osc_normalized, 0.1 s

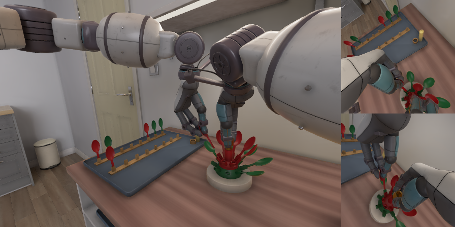R 784 51 133, 0 0 -100, 93 38 1, 17, tips 21 39 153, 33 75 155, 9 78 154. L 783 142 144, 7 -49 -87, 0 -87 49, 0, tips 22 -50 152, 33 -63 154, 9 -63 154. Base. Camera 348 -147 323, 70 68 -23, 68 -73 -7

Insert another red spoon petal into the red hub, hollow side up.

[0.000, 0.000, 0.000, 0.000, 0.000, 0.000, 0.97, 0.000, 0.000, 0.000, 0.000, 0.000, 0.000, 0.000, 0.000, 0.000, 0.003, -0.013, -0.011, -0.004, -0.023, -0.030, 0.99, 0.000, 0.000, 0.000, 0.000, 0.000, 0.000, 0.000, 0.000, 0.000, 0.000, 0.000, 0.000]
